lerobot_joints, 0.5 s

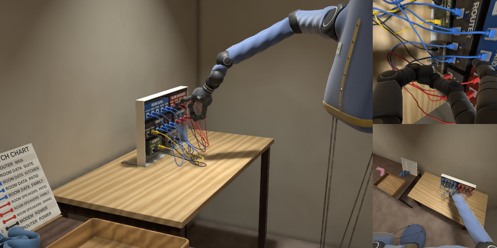R joints 29 93 -55 104 -35 -25 122, 649 -812 1043, 50 -27 -82, 72 -39 57, 24, tips 0 -14 160, 15 91 178, -15 -26 155. Torso joints 921. Base. Camera 765 1569 1573, -4 -97 -23, -100 4 0
{"j1.pos": 28.8, "j2.pos": 92.6, "j3.pos": -55.1, "j4.pos": 103.8, "j5.pos": -34.8, "j6.pos": -25.1, "j7.pos": 121.9, "grip.pos": 16, "thumb_x.pos": 0.0, "thumb_y.pos": -14.4, "thumb_z.pos": 159.9, "index_x.pos": 15.2, "index_y.pos": 90.6, "index_z.pos": 178.1, "middle_x.pos": -15.2, "middle_y.pos": -25.7, "middle_z.pos": 155.3, "t1.pos": 921.2, "forward.pos": 0.0, "left.pos": 0.0, "turn_left.pos": 0.0}

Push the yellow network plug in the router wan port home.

{"j1.pos": 29.0, "j2.pos": 92.2, "j3.pos": -54.8, "j4.pos": 103.3, "j5.pos": -35.3, "j6.pos": -25.0, "j7.pos": 121.7, "grip.pos": 30, "thumb_x.pos": 0.0, "thumb_y.pos": -34.2, "thumb_z.pos": 167.3, "index_x.pos": 15.2, "index_y.pos": 91.6, "index_z.pos": 177.5, "middle_x.pos": -15.2, "middle_y.pos": -23.4, "middle_z.pos": 150.8, "t1.pos": 921.2, "forward.pos": 0.0, "left.pos": 0.2, "turn_left.pos": 0.0}
